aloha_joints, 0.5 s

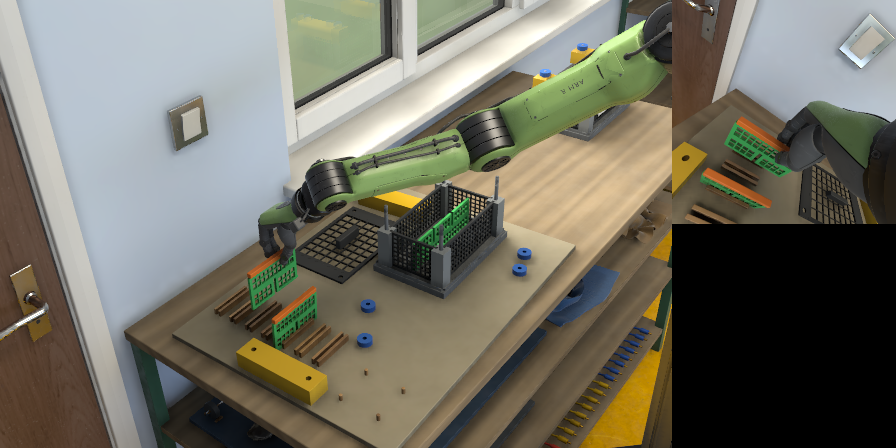R joints 33 46 46 -69 66, 478 -690 166, 0 -8 -100, 3 -100 8, 0, tips 15 39 124, 24 54 125, 6 54 125, -10 43 56. Torso joints 857. Base. Camera 1310 206 1037, -62 -56 -55, -64 77 -6
[0.573, 0.805, 0.811, -1.212, 1.150, 0.00, 0.015, 0.039, 0.124, 0.024, 0.054, 0.125, 0.006, 0.054, 0.125, -0.010, 0.043, 0.056, 0.857, 0.000, 0.000, 0.000]

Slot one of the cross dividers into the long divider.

[0.571, 0.801, 0.796, -1.194, 1.153, 0.00, 0.017, 0.053, 0.119, 0.023, 0.048, 0.122, 0.006, 0.046, 0.122, -0.010, 0.043, 0.056, 0.883, 0.000, 0.000, 0.000]
